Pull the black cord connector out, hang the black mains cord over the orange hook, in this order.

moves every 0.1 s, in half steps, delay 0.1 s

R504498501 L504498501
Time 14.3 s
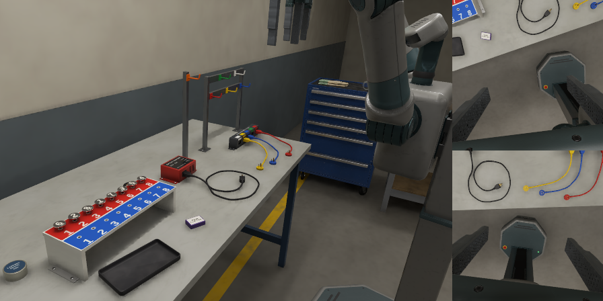C522 R569521603500600500561500579128e650477613 L544519519500600500561500579128e579482447

hold
L501498496502498500500
L499498489504496501500
L492500482506494500500
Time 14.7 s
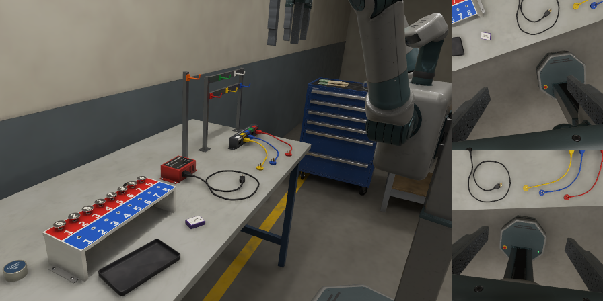C522 R569521603500600500561500579128e650477613 L544519519500600500561500579128e579482447

L488502472508490500500
L482504465511486499500e501520465
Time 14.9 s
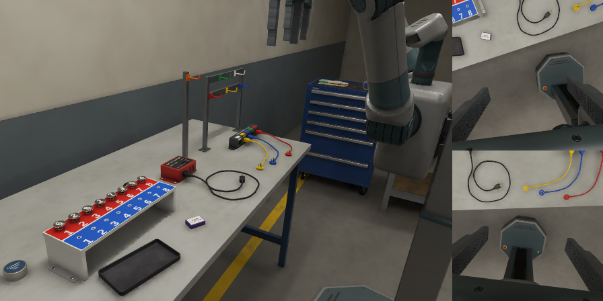C522 R568521603500600500561500579128e650477612 L543519517500600502560498580128e579483445

L478506457513484499500e503524455
L473508450515482498500e503530447
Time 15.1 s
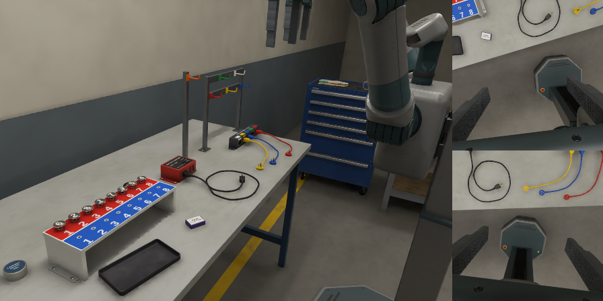C522 R568521603500600500561500579128e650477612 L542520515500600505557496582128e579485442

L469512443519480499500e499540438
L464520437521476497500e499550432
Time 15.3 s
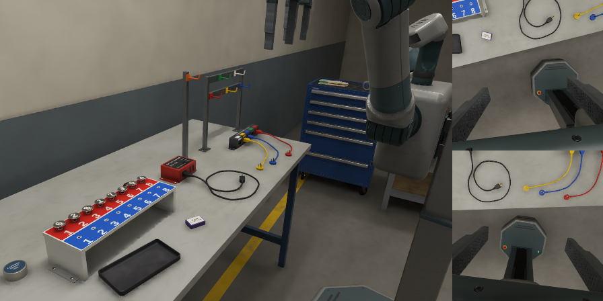C522 R568521603500600500561500579128e650477612 L539521511501600509553492584128e579487438

L461526434524474496500e498560427
L458534431524474494500e494568424
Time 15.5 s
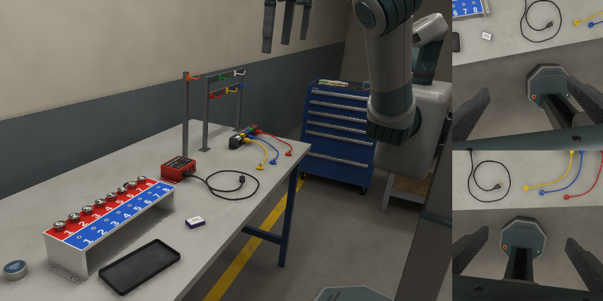C522 R569521603500600500561500579128e650477613 L536522506501599515547487587128e580491432

L458542431525474492500e491576423
L455552435528474488500e489586423
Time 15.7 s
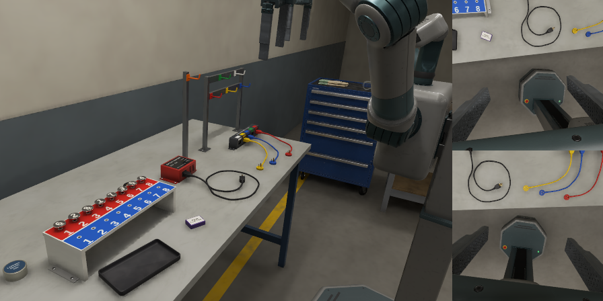C522 R568521603500600500561500579128e650477613 L532526499501597524539478589128e579500422

L456560439528474487500e484596426
L452570446531474485500e480606431
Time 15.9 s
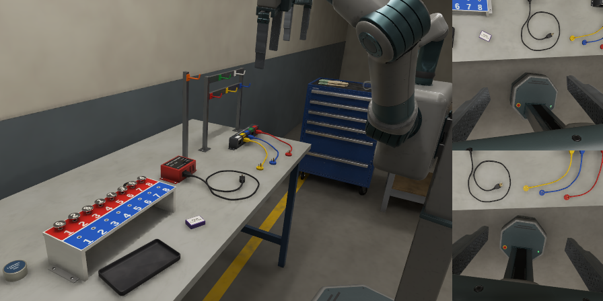C522 R568521603500600500561500579128e650477613 L529529495502596530533471590128e579503419

L453578457531476485500e475614436
L452588469529478483500e469622445
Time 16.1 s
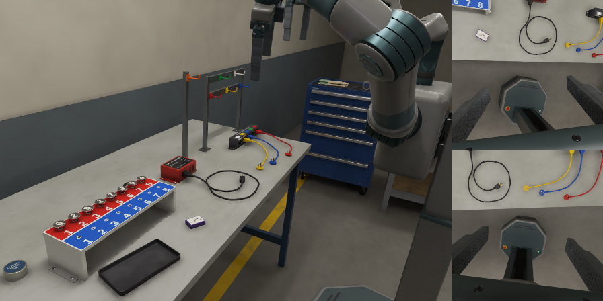C522 R568521603500600500561500579128e650477613 L525534490503592538525462589128e578512413

L454594486530482481500e462626455
L454600503528484478500e452630469
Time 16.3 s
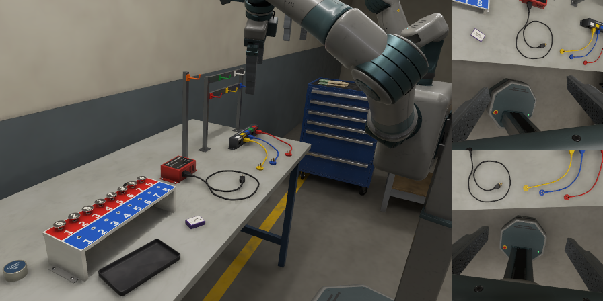C522 R568521603500600500561500579128e650477613 L521541486505588547517453587128e576522407

L457606522526488478500e447630482
L459610533522490479500e441630495
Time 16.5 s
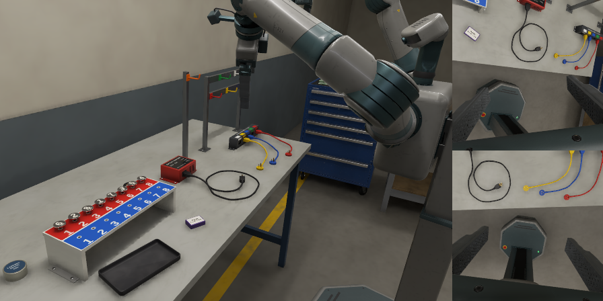C522 R568521603500600500561500579128e650477613 L515552486508582557508443582128e570538403

L461618540515494481500e440622508
L462624538503498486500e440614518
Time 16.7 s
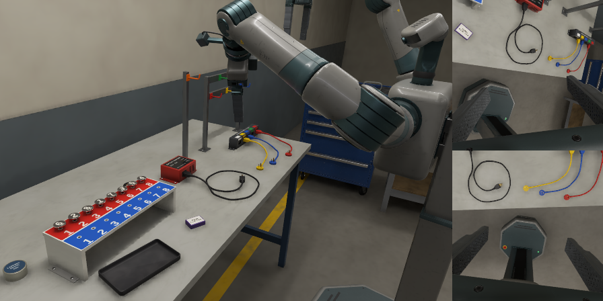C522 R568521603500600500561500579128e650477613 L513559488511578561503438579128e568543403

L463632534492504490500e436600531
L465638530483508496500e434586539
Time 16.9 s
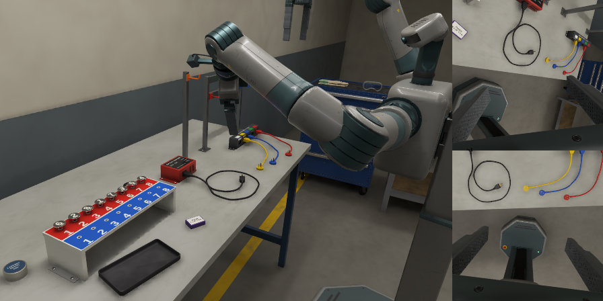C522 R568521603500600500561500579128e650477613 L509569491514576564499436576128e563553404

L467638533478512498500e434582547
Re492504498 L470632538477514502500e435572554
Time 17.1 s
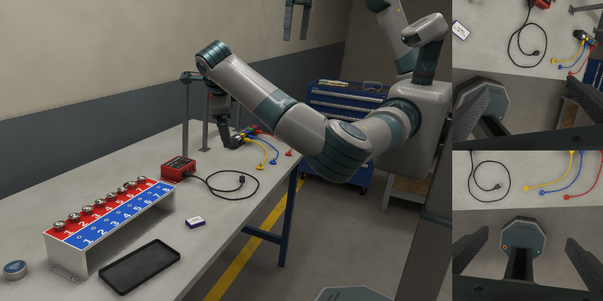C522 R568521603500600500561500579128e650477613 L505583494518578559500440580128e555563408

L474618547476516504500e431564561
L478606561476516504500e431552569
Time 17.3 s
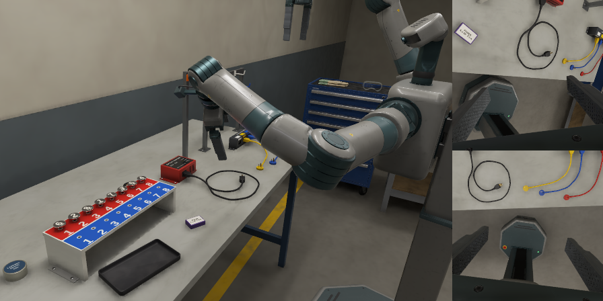C522 R568521603500600500561500579128e651477613 L503591496520581555502443582128e553566410

R506498500 L482594578476518506500e426542580
L487576585478518507500e432530582
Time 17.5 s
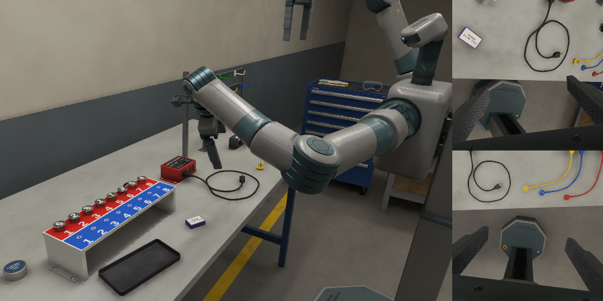C522 R568521603500600500561500579128e651476613 L500603502522585547508450586128e545572419

L490560590482520508500e433514586
L492548589481520510500e439508586
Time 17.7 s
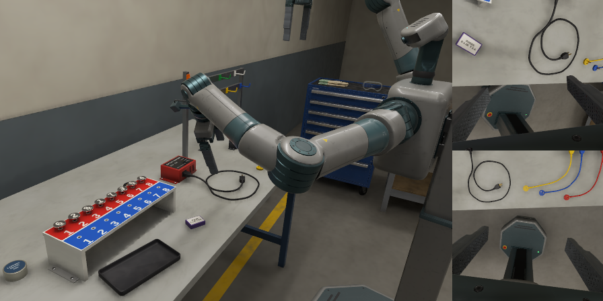C522 R568521603500600500561500579128e651476613 L499608507523588542512455588128e542574422

L492538587481520512500e443498587
L494530581480518514500e447488586
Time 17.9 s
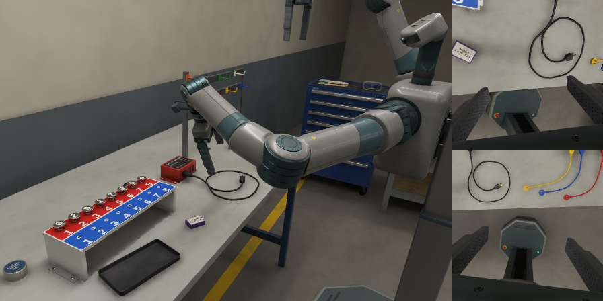C522 R568521603500600500561500579128e651477613 L498613515524590536518460590128e536574429

L493524577480518514500e452480585
L493516568482516516500e460478578
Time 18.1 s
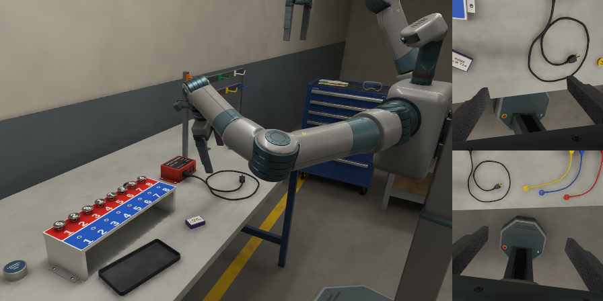C522 R569521603500600500561500579128e651477613 L497616522522593529524466591128e532574436

L491510562481516518500e462474575
Re490502499 L490504555481514518500e470470571
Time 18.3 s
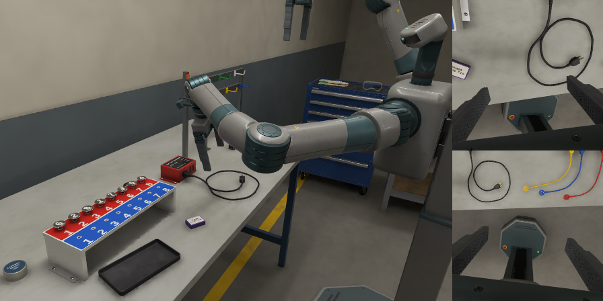C522 R569521603500600500561500579128e651477613 L496618528520595523530472591128e528572443

L490500549483514518500e472468569
L489494543483512516500e478466563
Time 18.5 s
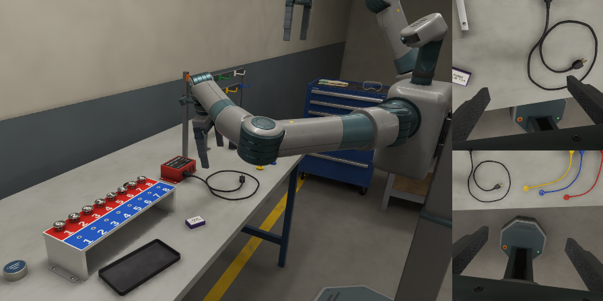C522 R568521603500600500561500579128e651477613 L495618532516597517535478591128e526569448

L491492537485510517500e482468555
L490490532485508517500e485466552
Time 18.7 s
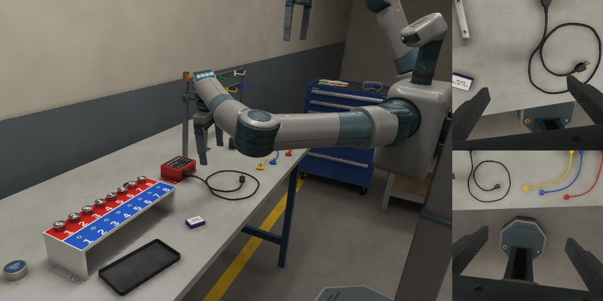C522 R568521603500600500561500579128e651476613 L494618536512599512539484591128e524567453

L491490527488508515500e489468543
L491490520488506514500e490474541
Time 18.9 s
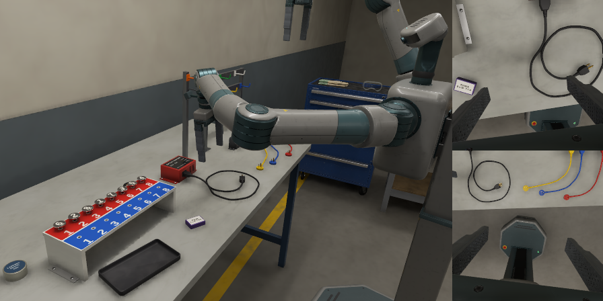C522 R569521603500600500561500579128e651476613 L493618539508599507542490590128e522564458

L494490517491506510500e495476530
L495490513494504509500
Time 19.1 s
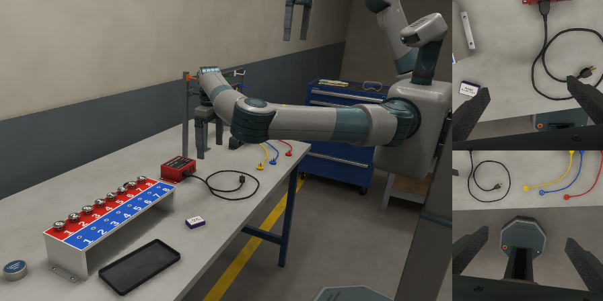C522 R569521603500600500561500579128e651477613 L492617541504600503544495589128e522561461

L498492510
L499494504497502503500
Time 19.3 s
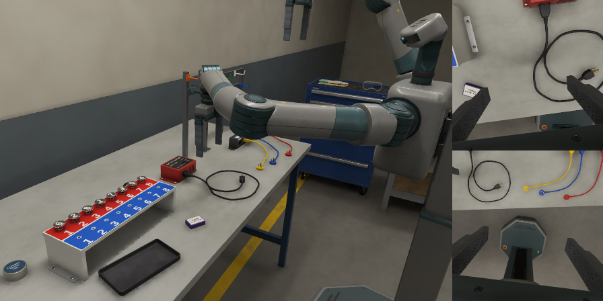C522 R569521603500600500561500579128e651477613 L491617542501600501546499589128e521559463

hold
hold
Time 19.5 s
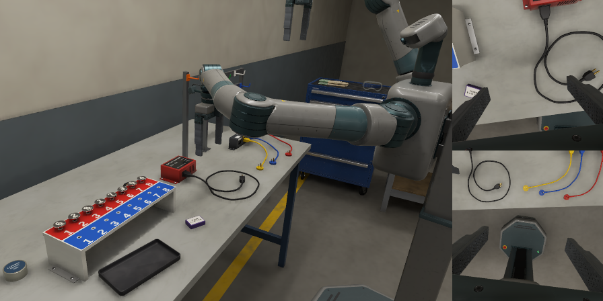C522 R569521603500600500561500579128e651477613 L491616543500600500546499589128e521559463

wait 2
L506496501
L508494502
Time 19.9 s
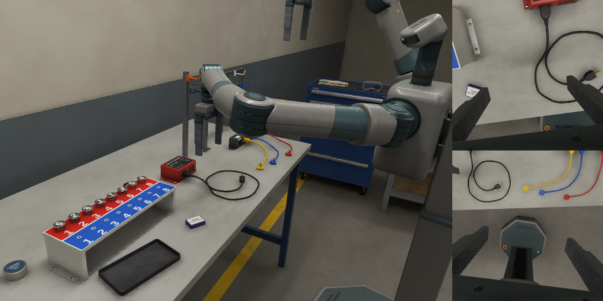C522 R569521603500600500561500579128e651477613 L491616543500600500547500588128e521559464

hold
hold
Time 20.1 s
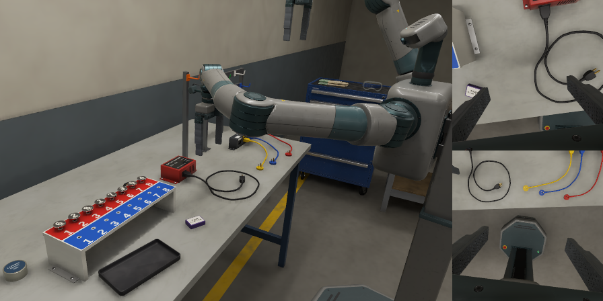C522 R569521603500600500561500579128e651477613 L491616543500600500547500588128e521559464

hold
L492510515500500500460
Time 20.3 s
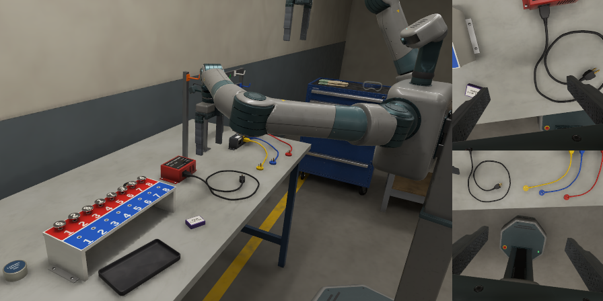C522 R569521603500600500561500579128e651477613 L491616543500600500547500588128e521559464

L480524530500500500460
L461546556500500500460
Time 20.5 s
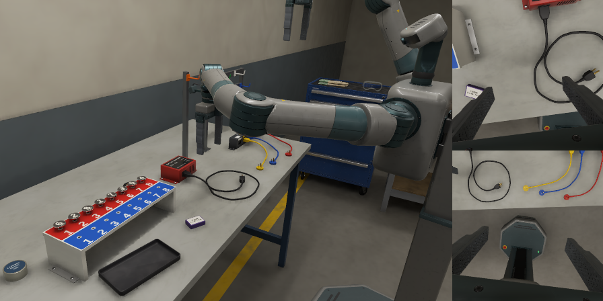C522 R569521603500600500561500579128e651477613 L490617544500600500547500588098e521559464

L448560574500498502467
L438572590
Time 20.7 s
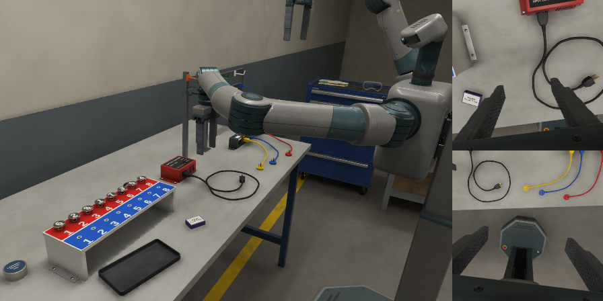C522 R569521603500600500561500579128e651477613 L487621548501600500547500588061e520560468

L435578595e487534618
L433578594501500502500e491536626
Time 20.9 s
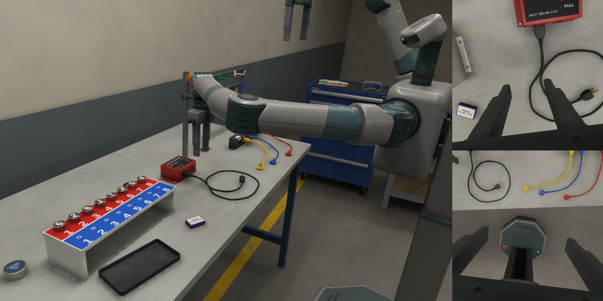C522 R568521603500600500561500579128e651477613 L482627556501600499546500589055e518562476

Re494502500 L436574591e499534626
L445564577e503532612
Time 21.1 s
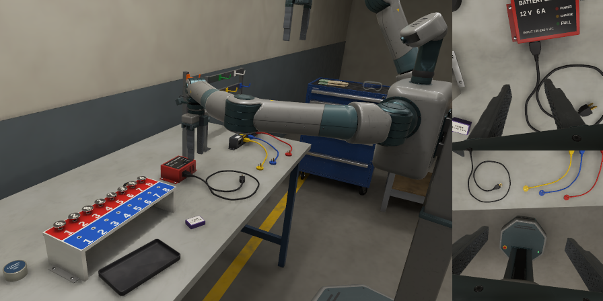C522 R568521603500600500561500579128e651476613 L476633563501600500546500589055e517565486

L458550560
L475526535
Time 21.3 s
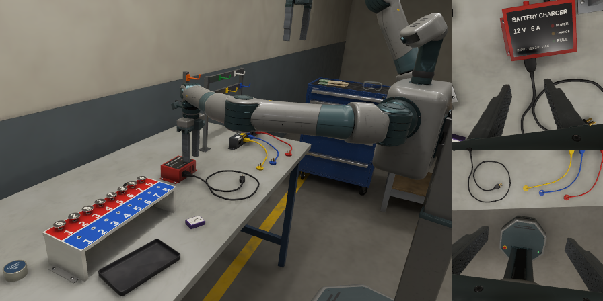C522 R568521603500600500561500579128e651476612 L470640571501600500546500589055e517569500

L489510518
hold
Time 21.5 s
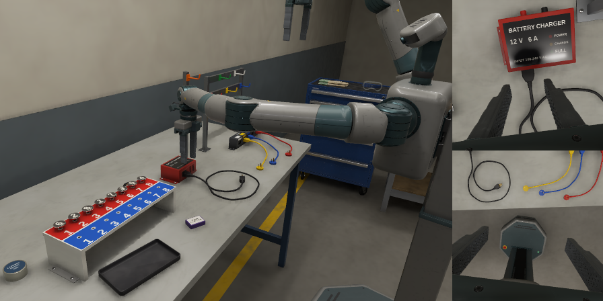C522 R568521603500600500561500579128e651476612 L469642573501600500546500589055e518569502

hold
hold
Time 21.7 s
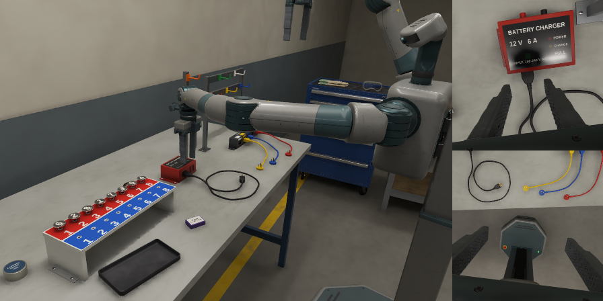C522 R569521603500600500561500579128e651476612 L469642573500600500546500589055e518570503

hold
L500518500
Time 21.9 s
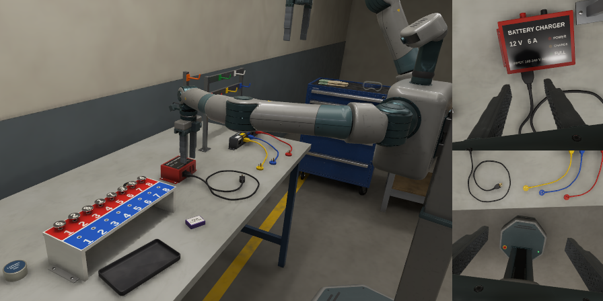C522 R569521603500600500561500579128e651476612 L469642573500600500546500589055e518570503

L500542502
L500566502
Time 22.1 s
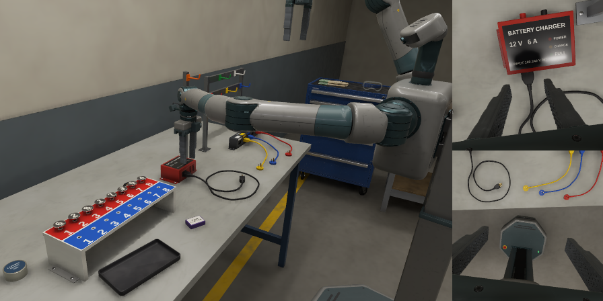C522 R569521603500600500561500579128e651476612 L468644573500600500546500589055e518571503

L501576504
L501576502
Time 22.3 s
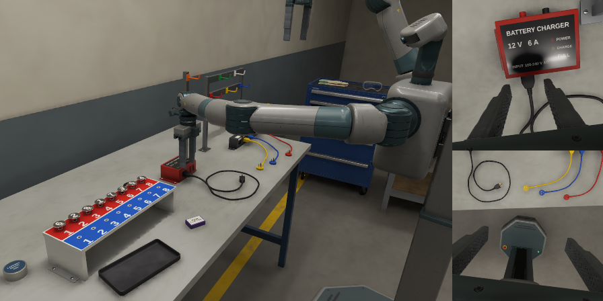C522 R569521603500600500561500579128e651476612 L468649573500600500546500589055e518573504

L501568502
L502546500
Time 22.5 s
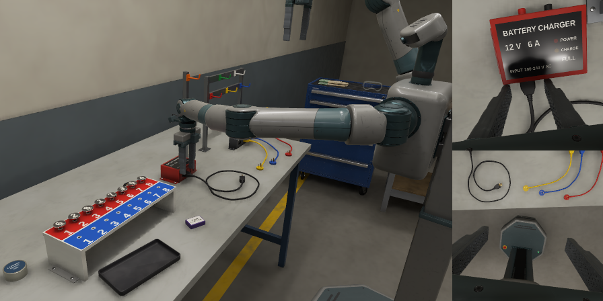C522 R568521603500600500561500579128e651476612 L468657573500600500546500589055e518578505

hold
L502504500
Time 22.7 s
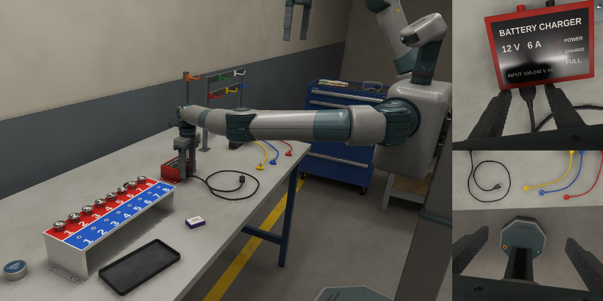C522 R568521603500600500561500579128e651476612 L468660573500600500546500589055e518579505

hold
hold
hold
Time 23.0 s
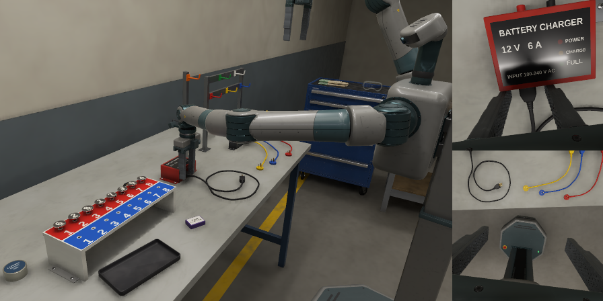C522 R569521603500600500561500579128e651476612 L468660574500600500546500589055e519580506

L504498499500500502460
L504498499500500502460
L502496499500500502460
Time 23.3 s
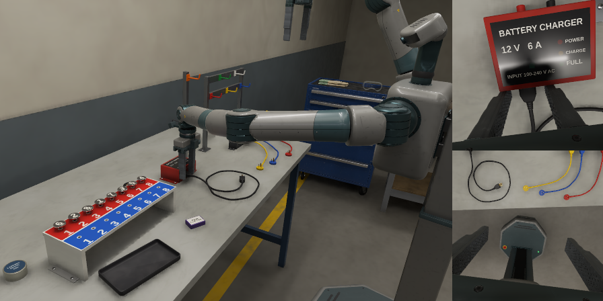C522 R569521603500600500561500579128e651476612 L468660574500600500546500589050e519580505

L502496500500500500475
hold
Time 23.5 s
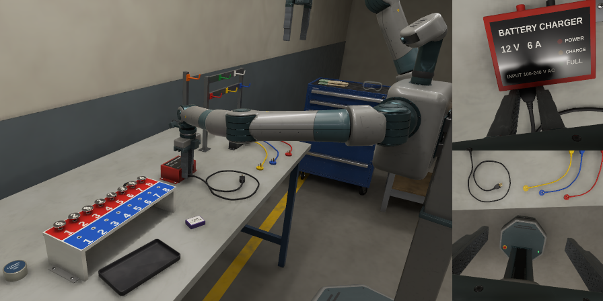C522 R569521603500600500561500579128e651476612 L468660574499600500546500589025e519580505

hold
L509496496
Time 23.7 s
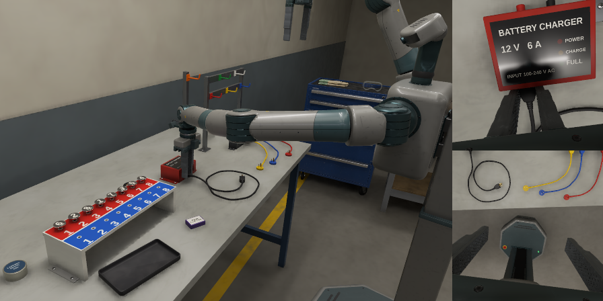C522 R569521603500600500561500579128e651476612 L468660574500600500546500589025e519580505

L519496490
L531496485e497494470
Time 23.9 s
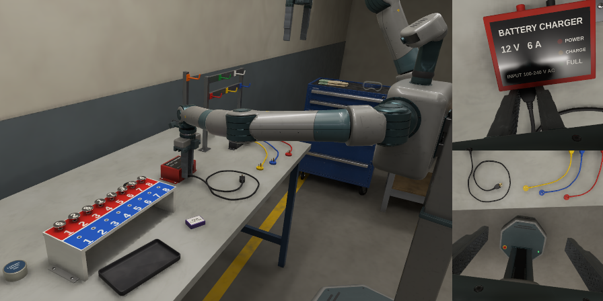C522 R568521603500600500561500579128e651476612 L468660574499600500546500589025e518580504

L545496478e495494464
L554498473e497498462
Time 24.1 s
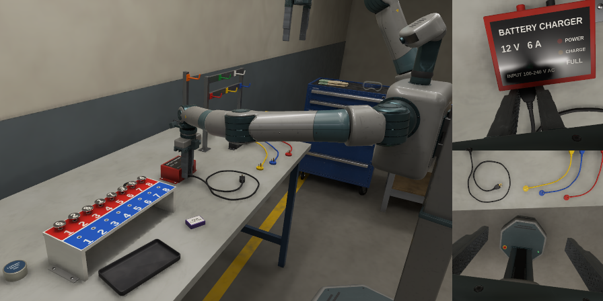C522 R567521604501600500561500579128e651476613 L468660573498600501546500589025e518579501

L561504470e499506465
L550512473e499510471
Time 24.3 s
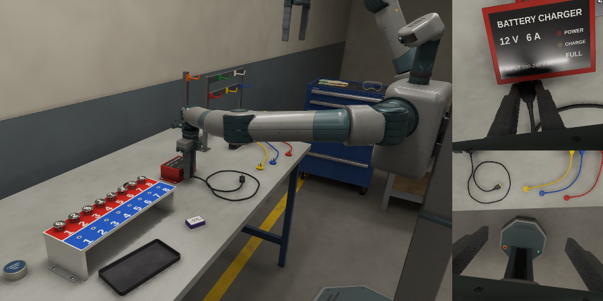C522 R568521604501600500561500579128e651476613 L471660572498600501546500589025e518579499

L535526484e501516482
L521530491e500512494
